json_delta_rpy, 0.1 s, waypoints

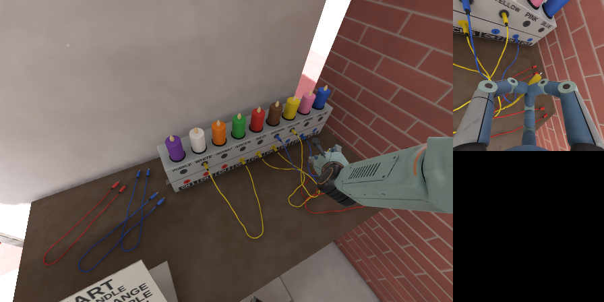R 562 141 190, 83 6 -55, 26 -92 28, 0, tips 0 -9 133, 4 3 130, -8 7 134. Base. Head 30 51. Camera 38 249 714, 54 32 -78, 51 -86 0

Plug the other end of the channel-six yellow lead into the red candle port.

{"arm": {"position": {"x": -17.7, "y": 67.5, "z": -13.0}, "rotation": {"roll": 1.5, "pitch": 3.1, "yaw": 23.5}, "grip": 0.08, "thumb": {"thumb_x": 0.0, "thumb_y": 18.0, "thumb_z": -15.0}, "index": {"index_x": -18.0, "index_y": -11.0, "index_z": -17.0}, "middle": {"middle_x": 21.9, "middle_y": -15.0, "middle_z": -22.1}}, "base": {"forward": 0.6, "left": -0.2, "turn_left": 0.0}}
